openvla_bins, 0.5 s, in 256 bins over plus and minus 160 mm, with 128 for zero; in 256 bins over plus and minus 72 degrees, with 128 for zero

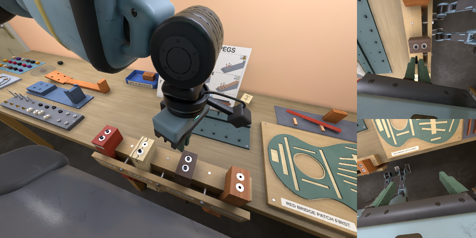R 403 124 81, 0 67 75, 94 25 -23, 110. L 9 57 304, -2 67 75, -61 58 -53, 9. Base. Head 20 48. Camera 446, 0 -67 -74

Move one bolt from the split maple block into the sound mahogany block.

128 128 128 128 128 128 255 215 151 105 128 138 139 0 128 128 128 128 128
